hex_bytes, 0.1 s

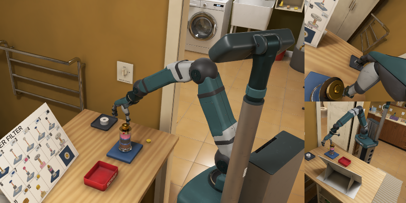R -105 858 1309, 1 100 0, -73 1 69, 80, tips 16 2 125, 21 96 126, 4 97 125. Base. Camera 1020, 3 50 87, 100 -5 0

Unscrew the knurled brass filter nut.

7F2772805800800800299800800800800800800800800800800800800
